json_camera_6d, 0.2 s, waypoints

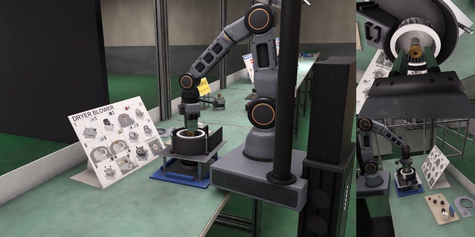R 52 34 1256, 3 96 27, 22 25 -94, 40. Base. Camera 550, -3 -96 -26
{"arm": {"position": [0.052, 0.034, 1.256], "rotation": [0.974, -0.089, 0.209, 0.225, 0.254, -0.941], "gripper": 0.040}, "base": [0.000, 0.000, 0.000]}

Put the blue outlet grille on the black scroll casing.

{"arm": {"position": [0.051, 0.015, 1.251], "rotation": [0.974, -0.090, 0.208, 0.224, 0.253, -0.941], "gripper": 0.040}, "base": [0.000, 0.000, 0.000]}
